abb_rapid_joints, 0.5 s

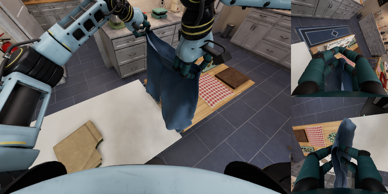R joints 138 34 -104 111 -62 104 135, 388 -147 543, 14 -29 -95, -41 85 -32, 0, tips 18 -12 128, 19 5 127, -19 8 128, -19 -8 128. L joints 94 19 -71 65 -103 58 -30, 699 5 554, 63 -48 -61, -1 -79 61, 0, tips 19 4 131, 19 -6 132, -19 -9 130, -19 4 131. Torso joints 851. Base. Head 0 54. Camera 130 1 761, 58 0 -82, 0 -100 0
T_ROB_R: MoveAbsJ [137.8,34.1,-103.9,111.3,-62.1,103.7,135.2], vmax, fine, tool0;
T_ROB_R: g_MoveTo 0.1;
T_ROB_R: Set_thumb [18.0,-11.5,128.1];
T_ROB_R: Set_index [18.6,4.7,126.5];
T_ROB_R: Set_middle [-18.6,7.6,127.9];
T_ROB_R: Set_ring [-18.6,-8.1,127.8];
T_ROB_L: MoveAbsJ [94.3,18.7,-71.0,65.4,-103.5,58.3,-29.5], vmax, fine, tool0;
T_ROB_L: g_MoveTo 0.0;
T_ROB_L: Set_thumb [18.6,3.5,130.6];
T_ROB_L: Set_index [18.6,-5.7,131.9];
T_ROB_L: Set_middle [-18.6,-9.1,129.5];
T_ROB_L: Set_ring [-18.6,3.9,131.2];
Set_torso [851.3];
Set_base [0.0,0.0,0.0];
Set_head [0.0,54.4];

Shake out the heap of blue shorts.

T_ROB_R: MoveAbsJ [137.7,34.0,-104.0,111.1,-62.1,103.7,135.0], vmax, fine, tool0;
T_ROB_R: g_MoveTo 0.0;
T_ROB_R: Set_thumb [18.6,7.4,118.3];
T_ROB_R: Set_index [18.6,-20.1,110.3];
T_ROB_R: Set_middle [-18.6,-20.3,109.6];
T_ROB_R: Set_ring [-18.6,20.5,108.6];
T_ROB_L: MoveAbsJ [94.3,18.5,-70.9,65.1,-103.4,58.2,-29.8], vmax, fine, tool0;
T_ROB_L: Set_thumb [18.6,-21.3,114.4];
T_ROB_L: Set_index [18.6,32.1,102.0];
T_ROB_L: Set_middle [-18.6,24.0,106.5];
T_ROB_L: Set_ring [-18.6,-31.6,102.8];
Set_base [-0.3,-0.2,0.1];
Set_head [-0.1,54.3];
